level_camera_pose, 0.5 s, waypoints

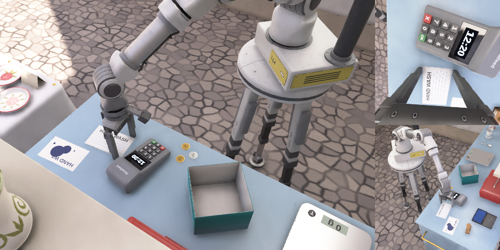R -181 731 546, -1 100 0, -42 0 -91, 80. Camera 1593, 0 76 65, 100 0 0
R455683387499600500458500409080

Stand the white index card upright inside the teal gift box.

R455683387500600500458500409074
